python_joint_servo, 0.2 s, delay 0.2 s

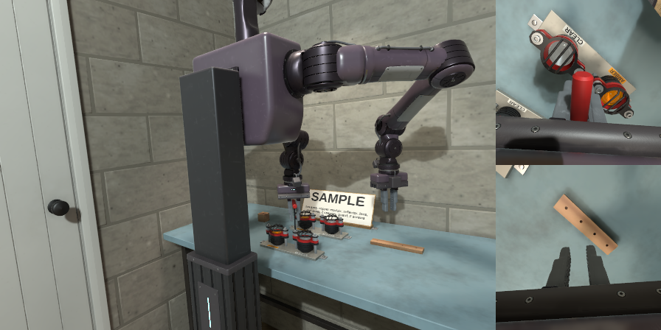R joints 89 52 -119 101 -61 -6 89, 439 -270 146, 0 0 -100, 74 -67 0, 20. L joints 88 -2 -127 114 -56 -16 59, 243 -8 125, 0 0 -100, -60 80 0, 13. Torso joints 883. Base. Camera -600 -560 439, 74 67 -11, 66 -75 -7
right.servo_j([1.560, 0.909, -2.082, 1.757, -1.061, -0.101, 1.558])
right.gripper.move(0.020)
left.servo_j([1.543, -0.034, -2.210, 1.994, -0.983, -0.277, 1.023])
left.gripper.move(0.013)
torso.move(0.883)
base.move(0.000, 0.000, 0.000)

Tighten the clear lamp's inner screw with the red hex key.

right.servo_j([1.559, 0.908, -2.082, 1.756, -1.060, -0.101, 1.558])
left.servo_j([1.621, -0.118, -2.272, 1.984, -0.892, -0.215, 0.327])
left.gripper.move(0.000)
